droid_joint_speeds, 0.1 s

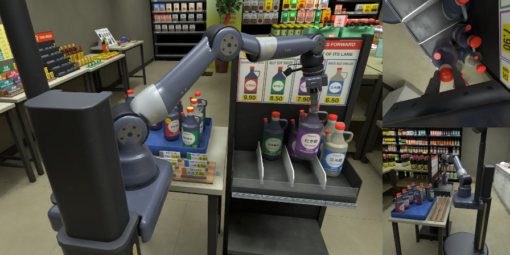R joints 60 59 30 -8 81 -139, 372 -597 296, -3 -21 -98, 98 -18 1, 30. Torso joints 575. Base. Camera -561 -304 642, 89 16 -44, 17 -99 -2

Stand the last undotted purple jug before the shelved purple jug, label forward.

[-0.05, 0.09, 0.15, -0.01, -0.23, 0.09, 1.00, 0.001, 0.000, 0.000, 0.00]
